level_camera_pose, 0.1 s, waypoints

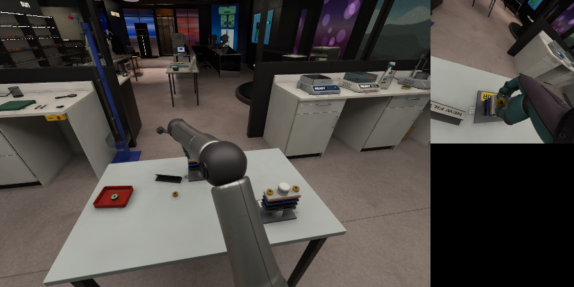R -128 520 699, -1 100 -1, 28 1 96, 17, tips 14 31 124, 24 63 125, 5 64 125, -10 40 60, -21 39 54. Base. Camera 673, 0 54 84, 100 0 0
R468630425499600499528501596017t500500500i500500500m500500500r500500500l500500500 B500500500

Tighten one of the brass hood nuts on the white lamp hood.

R468630425500600500551500586003t503521493i498489496m500488495l500500499
